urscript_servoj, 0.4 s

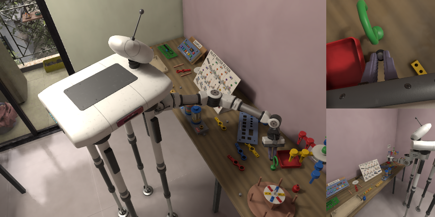R joints 24 82 93 50 72 70 64, 617 -582 46, -28 -31 -91, -73 69 -1, 12. Torso joints 668. Base. Camera -323 -890 1334, 41 58 -70, 76 -65 -10
servoj([0.4220, 1.4351, 1.6253, 0.8729, 1.2578, 1.2218, 1.1187])
rq_move(226)
set_torso([0.668])
set_base([0.000, 0.000, 0.0000])

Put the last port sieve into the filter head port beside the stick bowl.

servoj([0.3113, 1.5037, 1.5977, 0.9804, 1.2325, 1.2949, 1.1182])
rq_move(248)
set_base([0.000, 0.000, 0.0002])
